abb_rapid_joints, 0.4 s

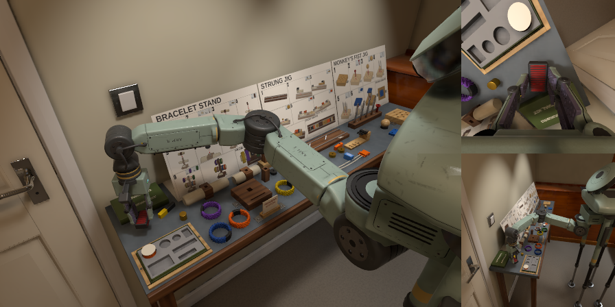R joints 21 101 -88 80 -80 93 -76, 784 194 887, 0 0 -100, 71 70 0, 35. Torso joints 617. Base. Camera 162 450 1474, 58 -61 -54, -74 -66 -5
MoveAbsJ [21.4,100.5,-88.0,79.8,-80.1,93.5,-75.7], vmax, fine, tool0;
g_MoveTo 35.1;
Set_torso [617.3];
Set_base [0.0,0.0,0.0];

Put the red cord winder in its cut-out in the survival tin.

MoveAbsJ [23.0,102.6,-87.3,87.9,-77.6,93.0,-52.3], vmax, fine, tool0;
g_MoveTo 25.5;
